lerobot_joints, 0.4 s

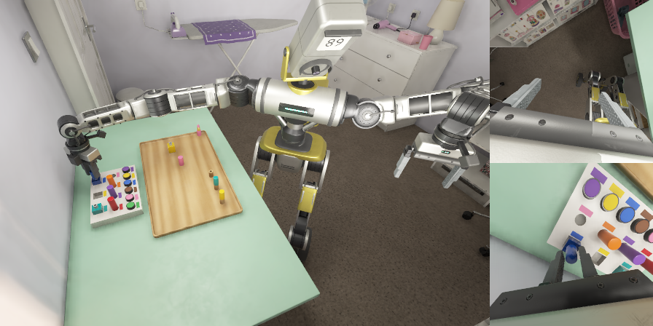R joints 71 66 -61 30 -104 89 -33, 394 -683 79, 0 0 -100, 9 100 0, 29. L joints 20 110 6 120 120 -102 31, 282 372 297, 0 0 -100, 0 -100 0, 110. Torso joints 338. Base. Camera 901 56 781, -71 -21 -67, -30 95 3
{"right_j1.pos": 70.8, "right_j2.pos": 66.5, "right_j3.pos": -61.1, "right_j4.pos": 29.9, "right_j5.pos": -103.6, "right_j6.pos": 89.0, "right_j7.pos": -33.3, "right_grip.pos": 26, "left_j1.pos": 19.9, "left_j2.pos": 110.2, "left_j3.pos": 5.6, "left_j4.pos": 120.3, "left_j5.pos": 120.4, "left_j6.pos": -101.7, "left_j7.pos": 30.9, "left_grip.pos": 100, "t1.pos": 338.4, "forward.pos": 0.0, "left.pos": 0.0, "turn_left.pos": 0.0}

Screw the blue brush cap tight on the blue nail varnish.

{"right_j1.pos": 70.9, "right_j2.pos": 66.8, "right_j3.pos": -62.0, "right_j4.pos": 30.3, "right_j5.pos": -102.8, "right_j6.pos": 88.7, "right_j7.pos": -69.9, "right_grip.pos": 26, "left_j1.pos": 19.9, "left_j2.pos": 110.2, "left_j3.pos": 5.6, "left_j4.pos": 120.3, "left_j5.pos": 120.4, "left_j6.pos": -101.7, "left_j7.pos": 30.9, "left_grip.pos": 100, "t1.pos": 338.5, "forward.pos": 0.0, "left.pos": 0.0, "turn_left.pos": 0.0}
